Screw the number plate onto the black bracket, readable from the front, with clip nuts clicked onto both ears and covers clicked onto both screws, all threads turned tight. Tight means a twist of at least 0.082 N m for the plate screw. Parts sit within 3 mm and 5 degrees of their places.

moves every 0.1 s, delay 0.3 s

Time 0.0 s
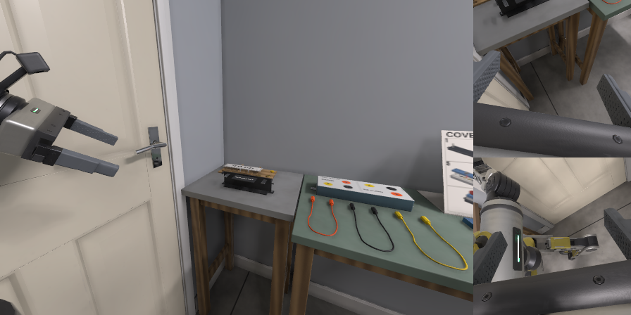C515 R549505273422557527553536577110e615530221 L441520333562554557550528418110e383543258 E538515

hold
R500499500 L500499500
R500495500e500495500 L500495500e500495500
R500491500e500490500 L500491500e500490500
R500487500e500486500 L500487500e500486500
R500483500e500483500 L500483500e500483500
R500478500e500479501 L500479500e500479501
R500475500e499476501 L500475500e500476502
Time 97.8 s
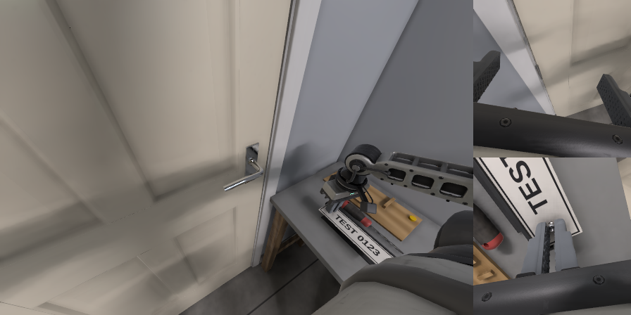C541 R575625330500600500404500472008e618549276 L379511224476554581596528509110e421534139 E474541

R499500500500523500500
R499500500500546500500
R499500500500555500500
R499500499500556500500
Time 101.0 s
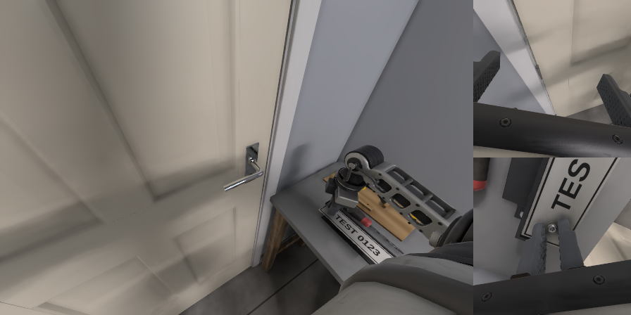C541 R575625329500600500461500408015e606579265 L379511224476554581596528509110e421534139 E474541

R500500499500447500500
R500500499500445500500
R500500500500445500500
R499500500500445500500
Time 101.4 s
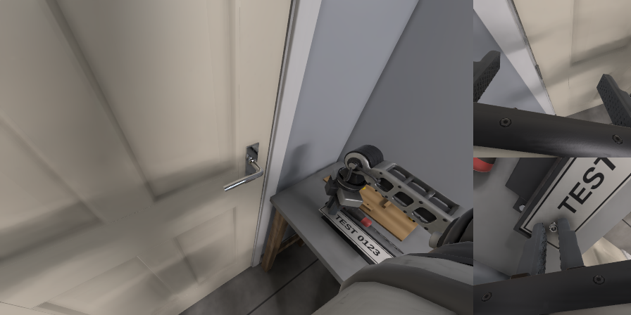C541 R575625330500600500504500400015e611572267 L379511224476554581596528509110e421534139 E474541

R500500500500445500500
R500500500500445500500
R500500501500445500500
R500500501500445500500
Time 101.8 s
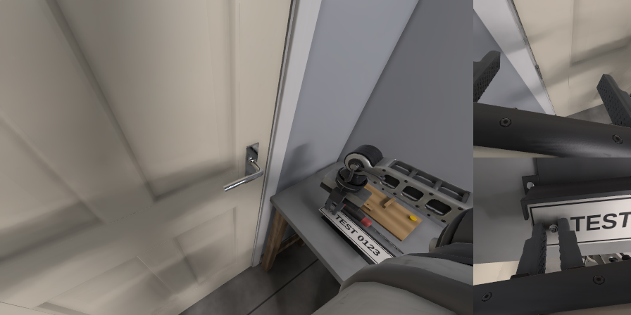C541 R575625329500600500576500435015e615562270 L379511224476554581596528509110e421534139 E474541

R500500500500445500500
R500500499500445500500
R500500500500445500500
R500500500499445500500
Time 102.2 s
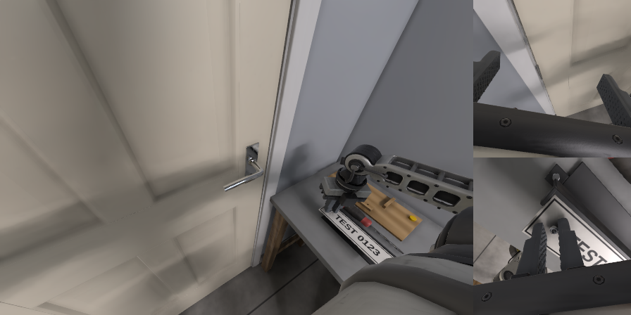C541 R575625330500600500599500513015e618554273 L379511224476554581596528509110e421534139 E474541

R500500500499445500500e501495503
R500500500500445500500
R500500500500445500500e500501499
R500500500500445500500
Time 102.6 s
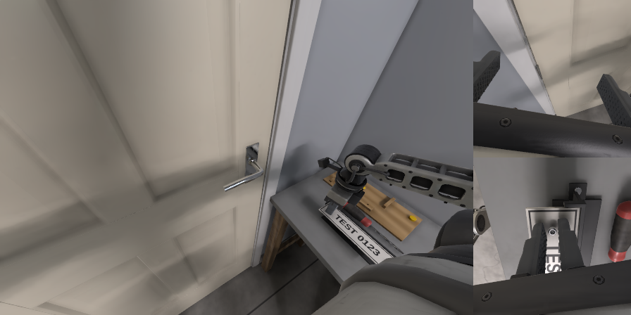C541 R575625329500600500558500582015e618550276 L379511224476554581596528509110e421534139 E474541

R501500500500445500500e500499500
R500500500499444500500e500503498
R500500500499444500500
R500500500500445500500e500500500
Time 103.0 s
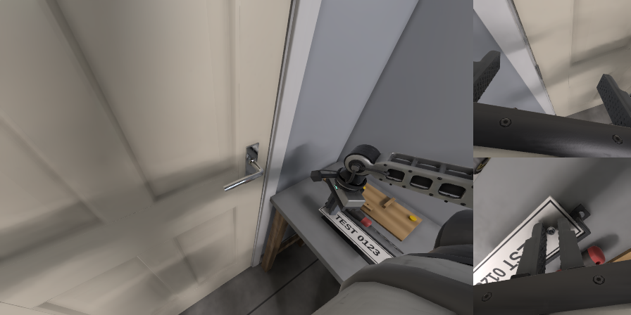C541 R575625329500600500479500598015e618549276 L379511224477554581596528509110e421534139 E474541

R500500500500445500500e500501499
R500500500500445500500
R500500500500445500500e500500500
R500500500499449500500
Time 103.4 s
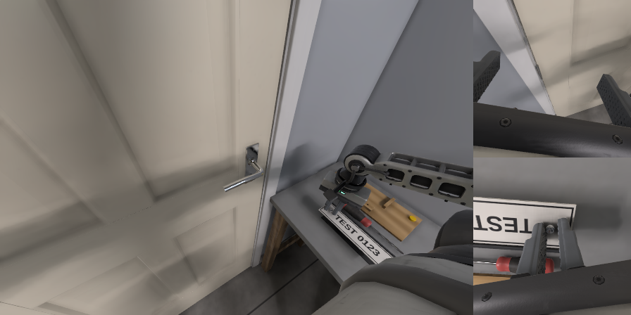C541 R575625329500600500414500550015e618550276 L379511224476554581596528509110e421534138 E474541

R500500500500468500500
R500500500500488500500
hold
R500500500500500500485
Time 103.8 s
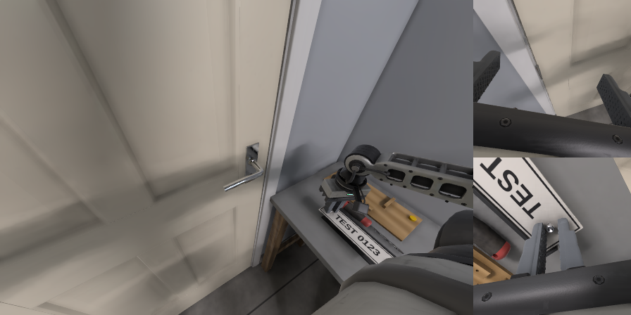C541 R575625330500600500403500477015e618549276 L379511224476554581596528509110e421534139 E474541

hold
R500500500
hold
hold
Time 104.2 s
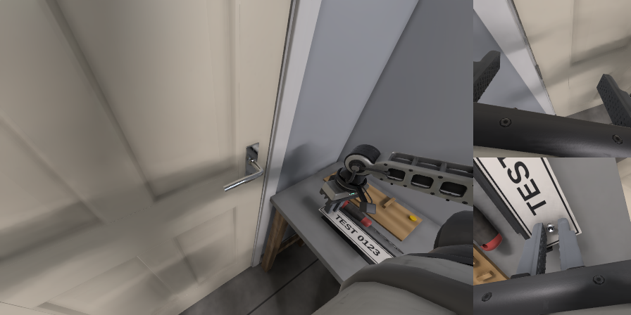C541 R575625329500600500404500472008e618549276 L379511224476554581596528509110e420534139 E474541

hold
R499500500500523500500
R499500500500546500500
R499500500500555501500
R499500500500556501500
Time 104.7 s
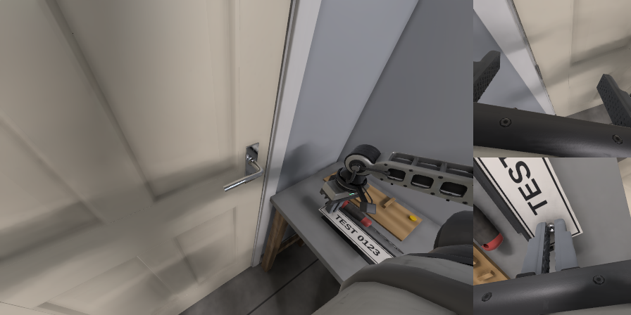C541 R575625330501600500401501485008e618549276 L379511224476554581596528509110e420534139 E474541

R498500500500556500500e496519492
R498500500501556500500
R498500500501556501500
R497500500501556501500
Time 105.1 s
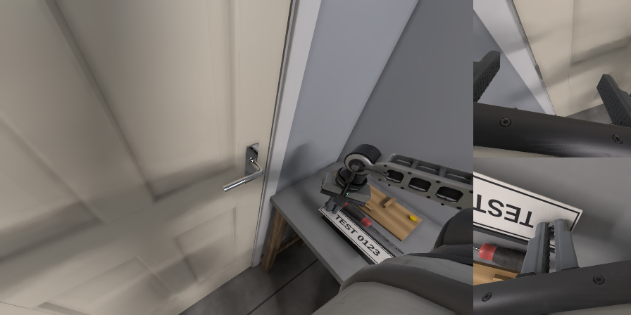C541 R575625329501600499422501562008e617556273 L379511224476554581596528509110e420534139 E474541

R497500501501556501500
R497500501501556501500
R497500501501556501500e488525491
R497500502501556501500
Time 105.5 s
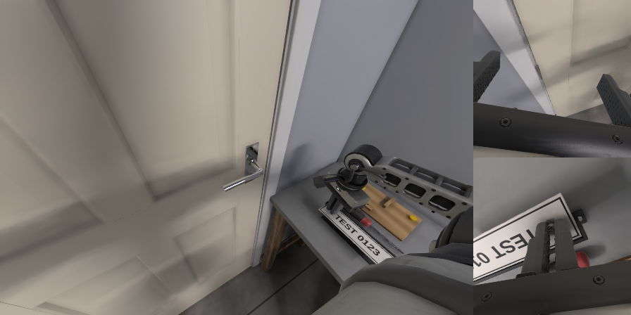C541 R575625329501600499493501600008e614564270 L379511224476554581596528509110e420534139 E474541

R497500502501556501500
R497500502502556500500
R497500503502556500500e488516495
R498500503501556500500e494508498
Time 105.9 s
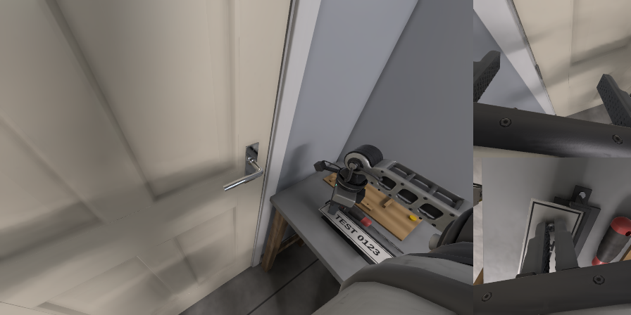C541 R575625329500600499569501572008e609573267 L379511224476554581596528509110e420534139 E474541

R498500503501556501500e500500500
R498500503502556500500e501500500
R499500503502556500500e499501500
R499500503502556500500e499501500
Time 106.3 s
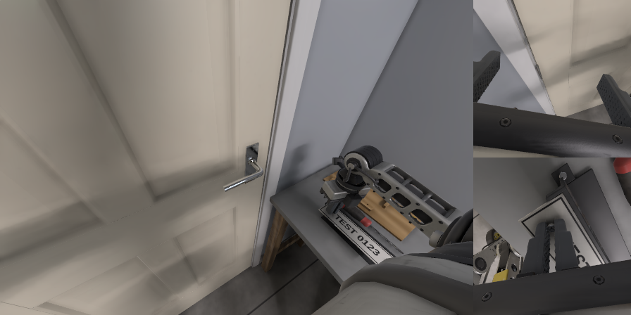C541 R575625329500600499600500498008e607577265 L379511224476554581596528509110e420534139 E474541

R500500503501556500500e500500500
R500500503501556500500e499501500
R500500503501556500500e498502500
R500500502501556499500e499501500
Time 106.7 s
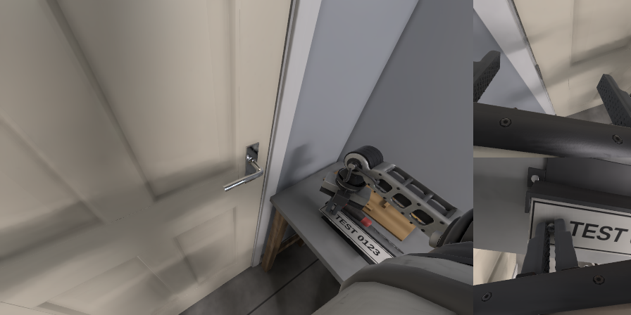C541 R575625329500600499566500425008e607577265 L379511224476554581596528509110e420534139 E474541

R501500502501556499500e500500501
R501500502501552500510e497503500
R501500501501533500507
R500500500500508500500
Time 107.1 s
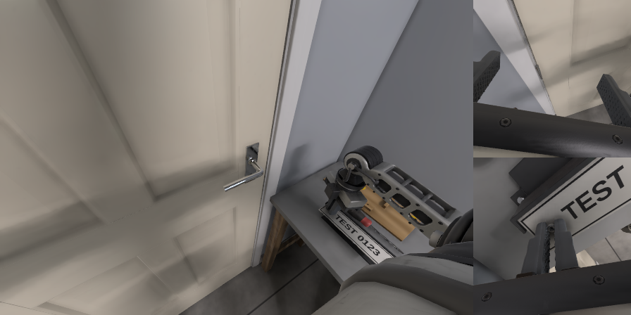C541 R575625329500600500489500401008e606578265 L379511224476554581596528509110e421534139 E474541

R500500500500479500500
R500500500500456500500
R500500500500446500500
R500500500500445500500
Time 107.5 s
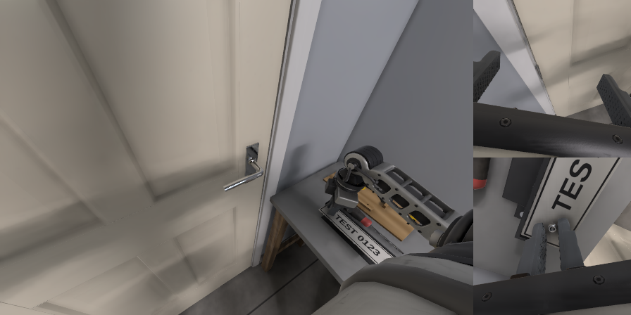C541 R575625330500600500474500403015e607578265 L379511224476554581596528509110e421534139 E474541

R500500500500445500500
R500500500500445500500
R500500500500445500500
R500500500500445500500
